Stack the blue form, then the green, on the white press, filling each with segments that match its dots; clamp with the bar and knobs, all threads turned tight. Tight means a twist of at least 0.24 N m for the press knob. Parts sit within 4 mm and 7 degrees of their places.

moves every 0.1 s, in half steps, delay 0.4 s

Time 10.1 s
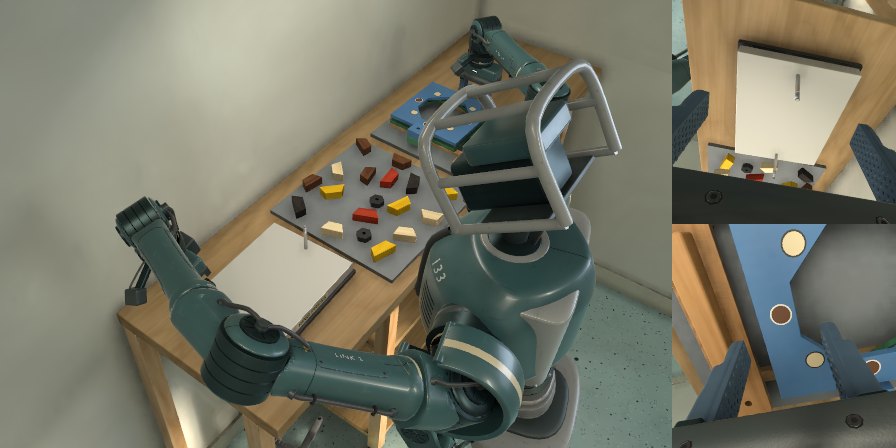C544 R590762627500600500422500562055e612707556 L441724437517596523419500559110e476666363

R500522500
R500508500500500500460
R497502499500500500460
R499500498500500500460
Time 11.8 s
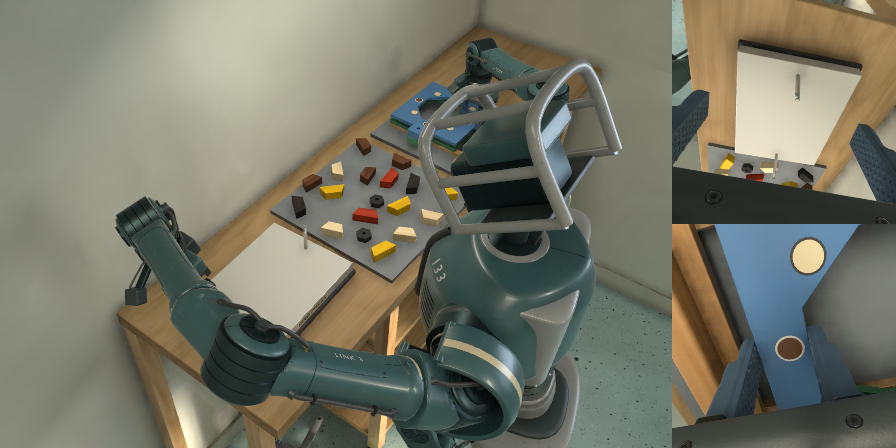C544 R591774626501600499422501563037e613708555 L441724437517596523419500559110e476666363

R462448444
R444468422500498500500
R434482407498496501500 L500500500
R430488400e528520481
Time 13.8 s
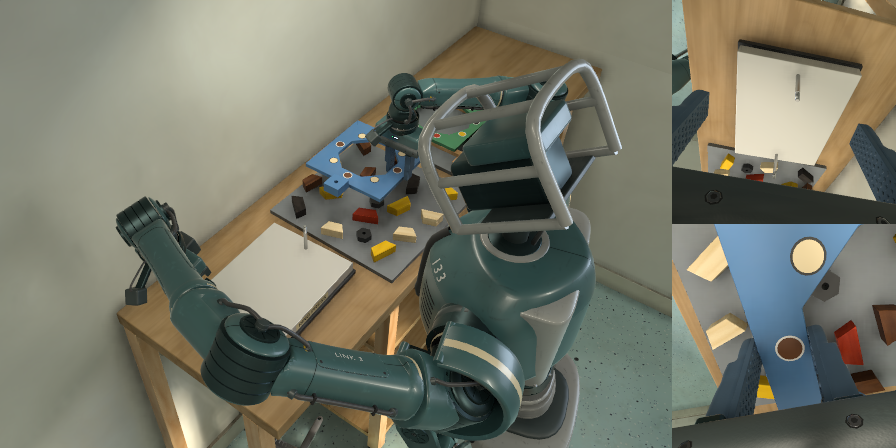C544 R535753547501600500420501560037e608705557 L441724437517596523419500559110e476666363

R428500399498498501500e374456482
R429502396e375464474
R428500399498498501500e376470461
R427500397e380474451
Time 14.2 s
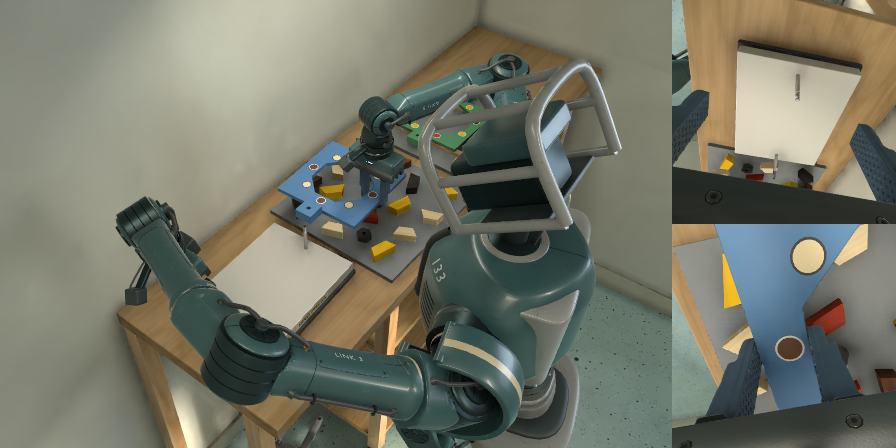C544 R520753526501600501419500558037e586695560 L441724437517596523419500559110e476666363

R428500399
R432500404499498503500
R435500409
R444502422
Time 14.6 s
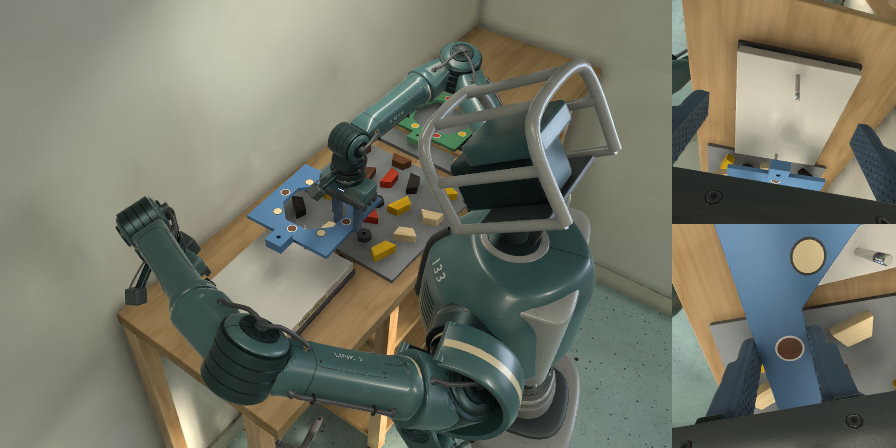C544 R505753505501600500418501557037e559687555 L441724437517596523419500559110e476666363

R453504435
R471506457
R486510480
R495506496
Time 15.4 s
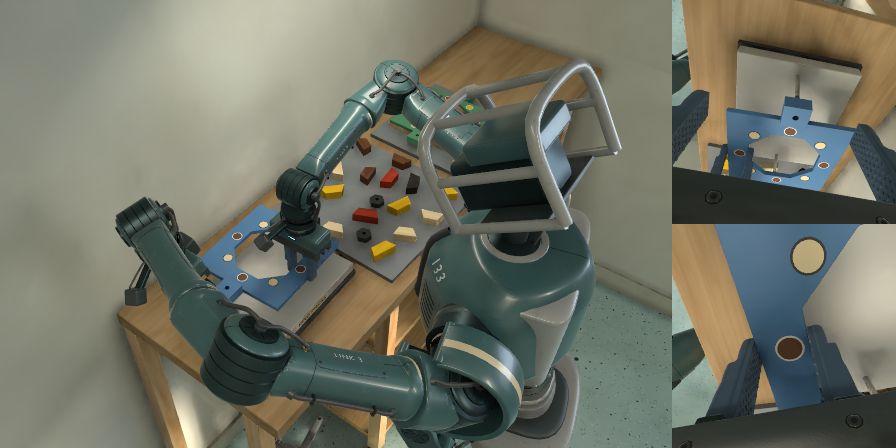C544 R484755475500600500417500556037e528685534 L441724437517596523419500559110e476666363

R499508491501502502500
R500510493
R499508498501502502500
R500506500
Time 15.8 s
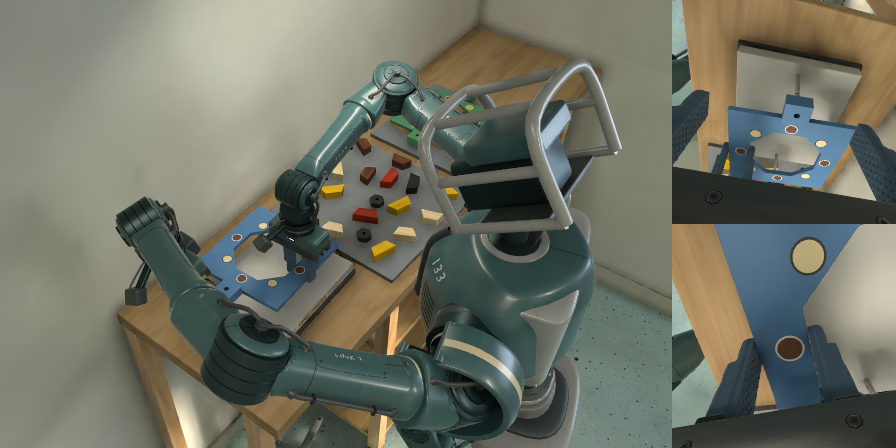C544 R484755475501600500417501556037e528686534 L441724437517596523419500559110e476666363

R500506500
R500506500
R500504500
R500502500
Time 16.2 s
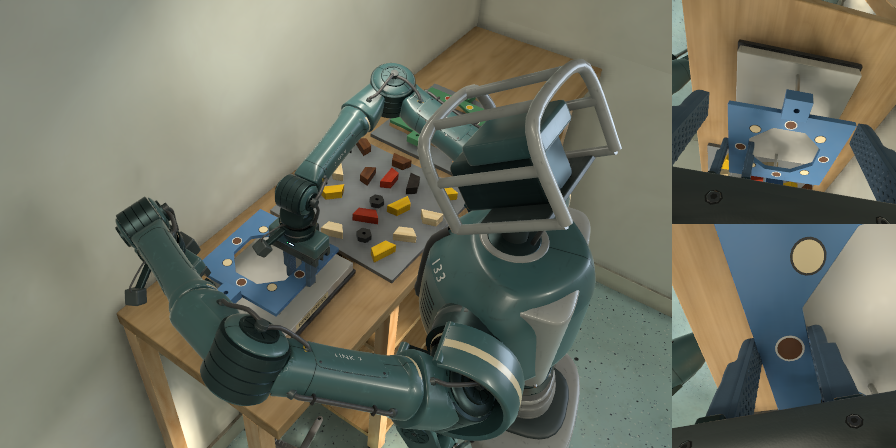C544 R484757474500600500418500557037e527686533 L441724437517596523419500559110e476666363

hold
hold
hold
R498504501e499498498
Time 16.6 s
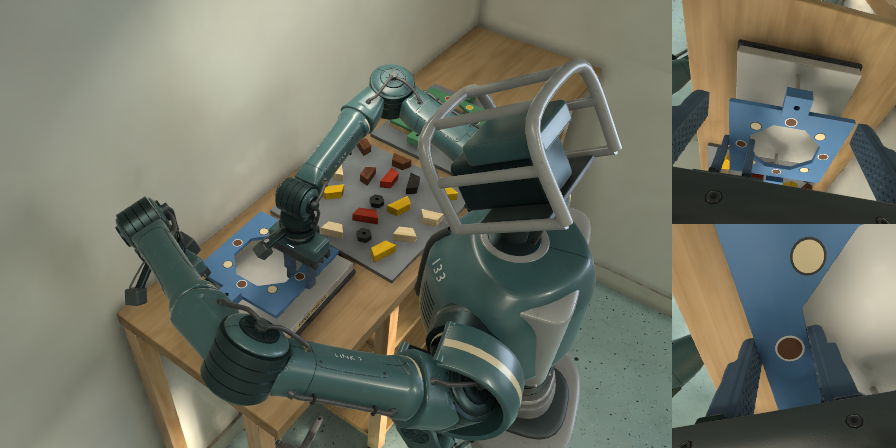C544 R484759474500600500418500557037e527687533 L441724437517596523419500559110e476666363

R498510501e499498498
R500514500e499500498
R500514500
R499510498
R499506498
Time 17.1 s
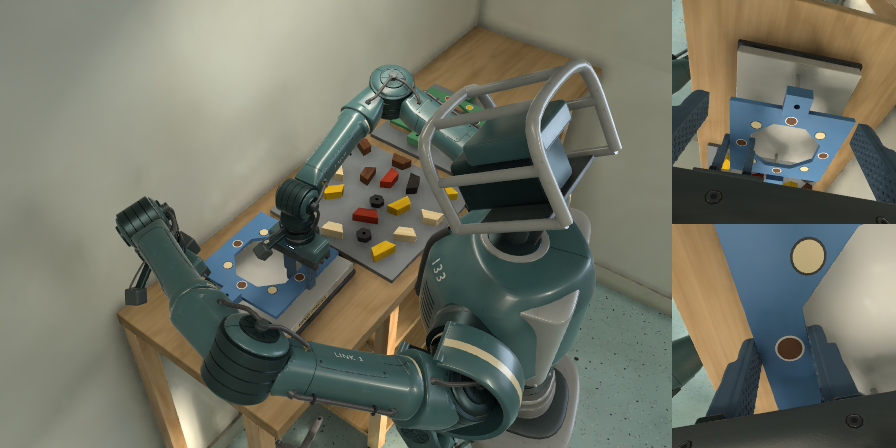C544 R484760474500600500418500557037e527687533 L441724437517596523419500559110e476666363

R501504502
R502502503
R503502501
R502502499
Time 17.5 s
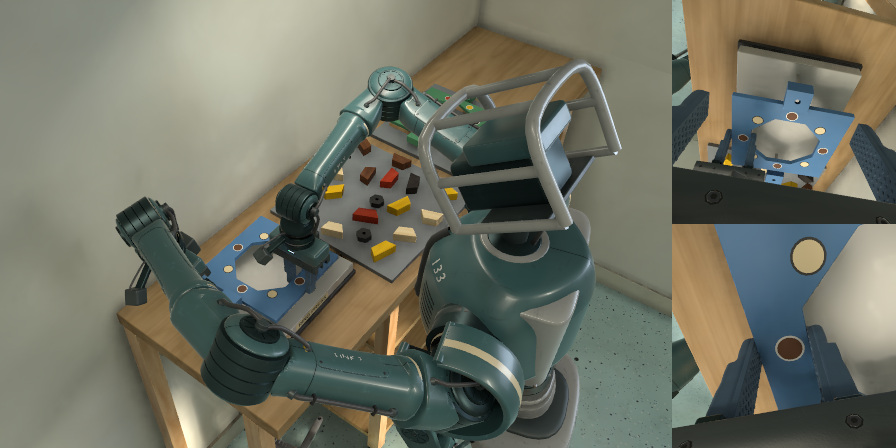C544 R484762474500600500418500557037e526688532 L441724437517596523419500559110e476666363

R499502498
R496500501
R497500502
R500500500
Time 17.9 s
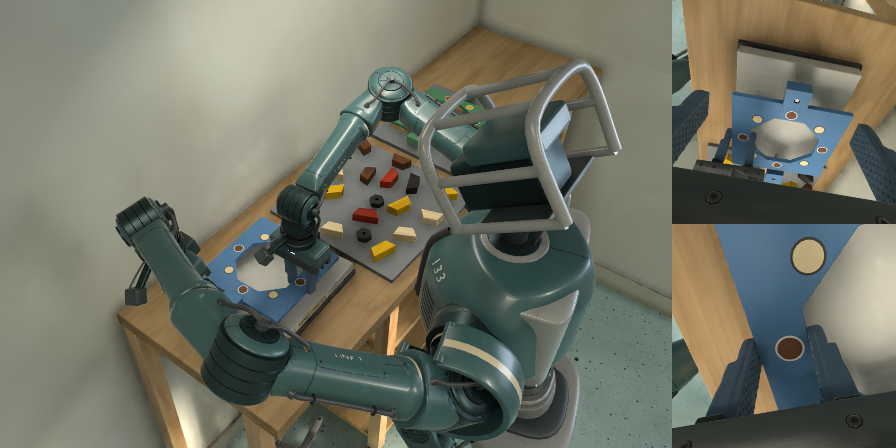C544 R484763474500600500418500557037e526688533 L441724437517596523419500559110e476666363

hold
hold
hold
R500510500
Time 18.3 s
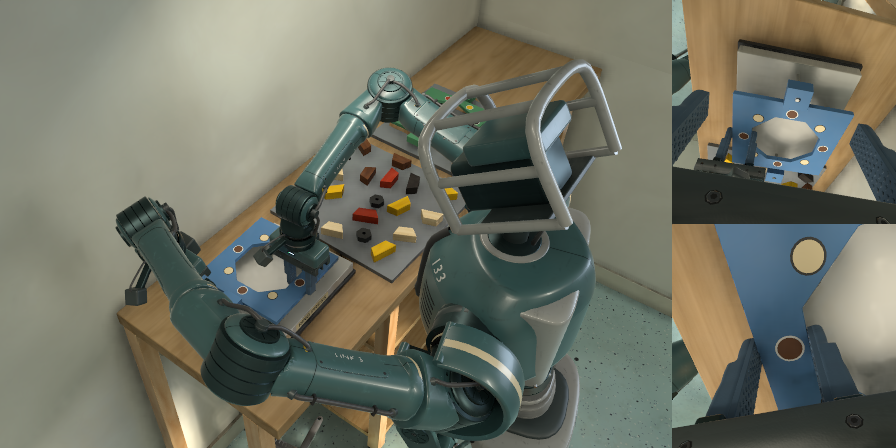C544 R484764474500600500418500557037e526689532 L441724437517596523419500559110e476666363

R500524500
R500538500
R500544500
R500540500
R500528500
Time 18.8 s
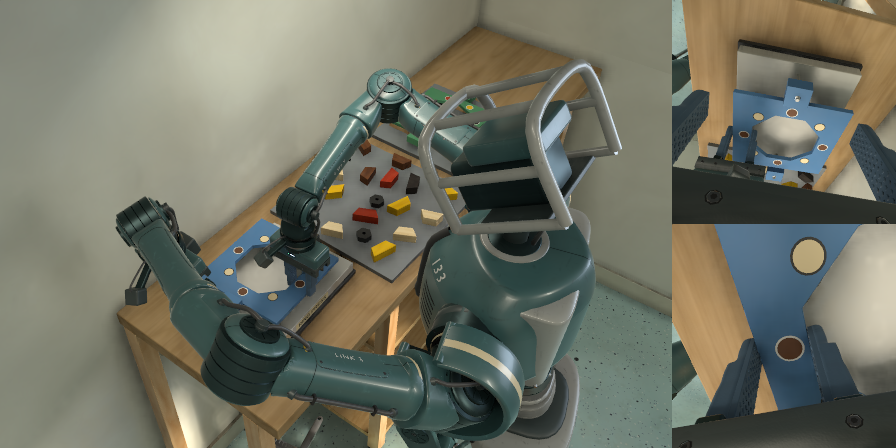C544 R484765474500600500418500557037e526689532 L441724437517596523419500559110e476666363

R500512500
R500504500
hold
hold
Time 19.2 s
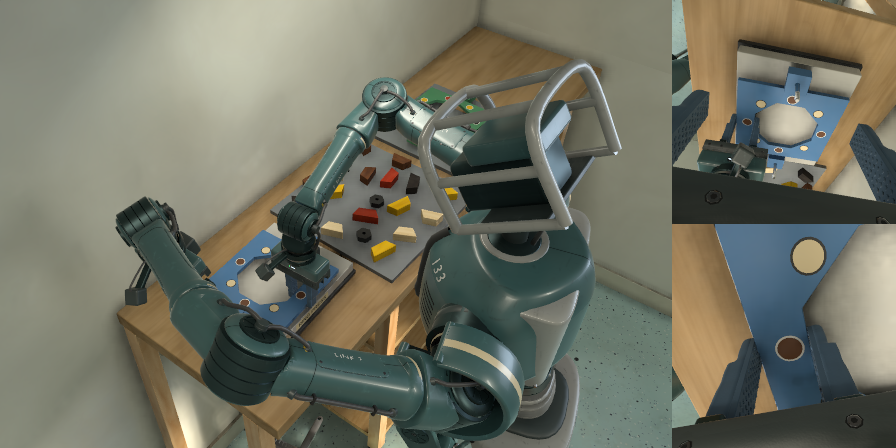C544 R484774474500600500418500557037e525694532 L441724437517596523419500559110e476666363

R500500500500500500518
hold
hold
hold
R500498500
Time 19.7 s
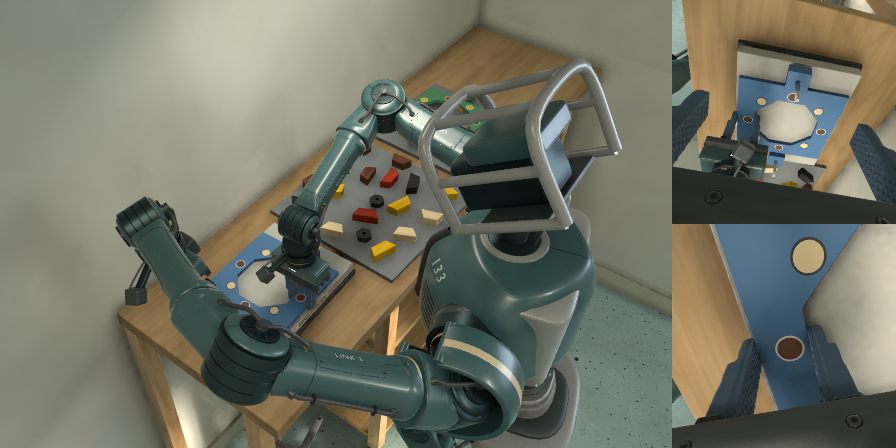C544 R484775474500600500418500557037e524695532 L441724437517596523419500559110e476666363

R500486500
R501470502500500500480
R502444503500502500500
R508424509500504500500
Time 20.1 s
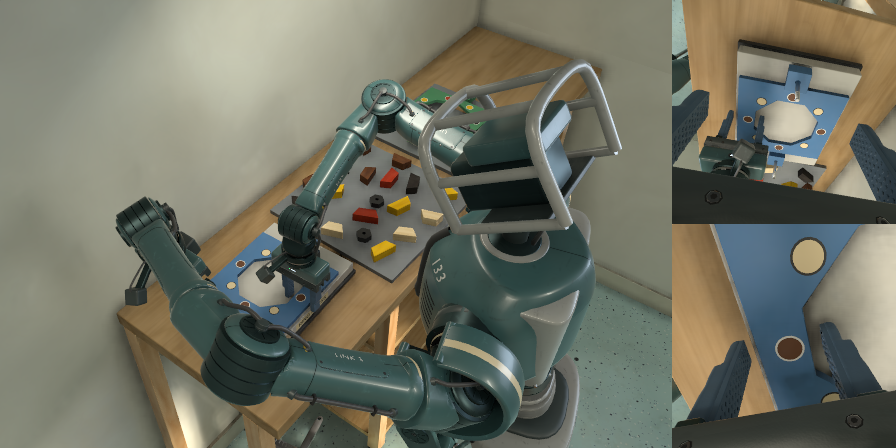C544 R484775474500600500418500557055e524695532 L441724437517596523419500559110e476666363

R527420525500514500500
R548432545500524500500e558456543
R570450566501534497500e581464558
R585462582501542497500e602476568
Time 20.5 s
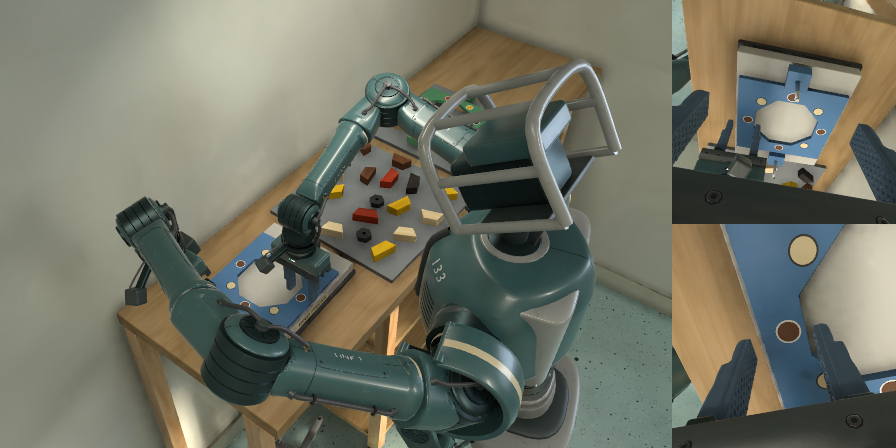C544 R484767474500600500419500558041e526692533 L441724437517596523419500559110e476666363

R591474588500548500500
R593482589500550500500
R594490591501552497500
R594496591501552497500
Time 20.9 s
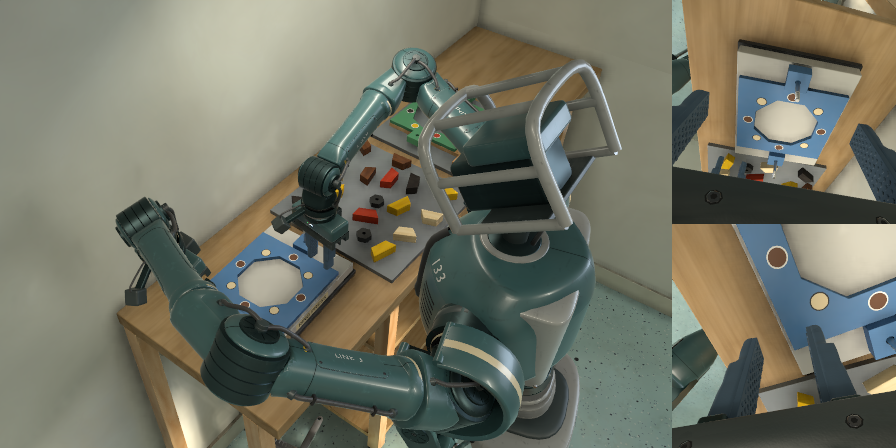C544 R496753485500600500432500573035e538683541 L441724437517596523419500559110e476666363

R594506591502552499500
R592516592502552499500
R585526597502548499500
R580534600502546499500
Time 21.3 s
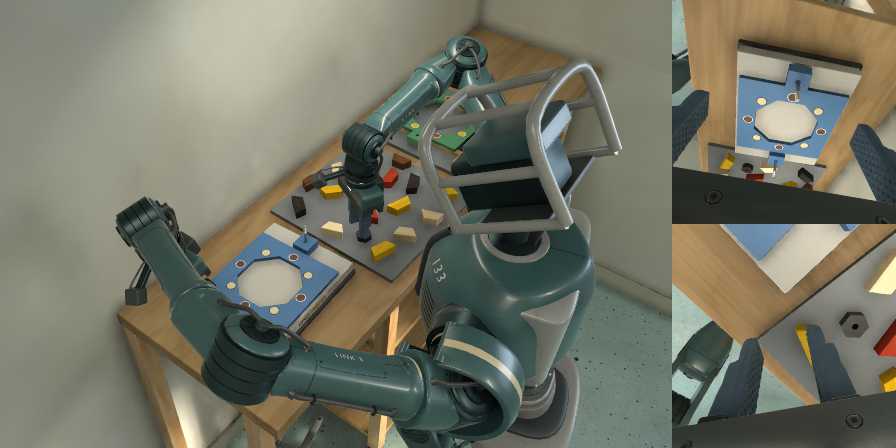C544 R515749504500600499462500593035e564684555 L441724437517596523419500559110e476666363

R584544595501542497500
R589550584501540497500e625582446
R584550566502534499500e606570439
R570546549502526499500e583552444
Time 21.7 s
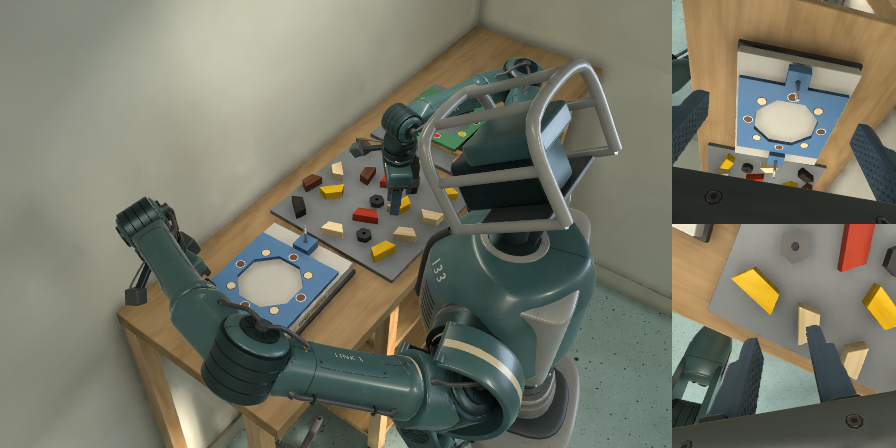C544 R534753524499600500498500600035e597698560 L441724437517596523419500559110e476666363

R548534535502518496500e552530462
R529522524502512499500e526518475
R513510513502506499500
hold
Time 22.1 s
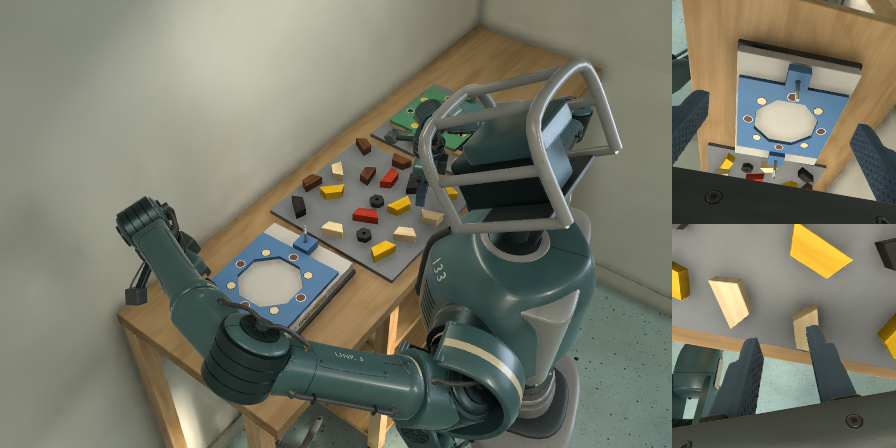C544 R551763539499600499524501597035e623715549 L441724437517596523419500559110e476666363

hold
hold
R499510496
R500524490
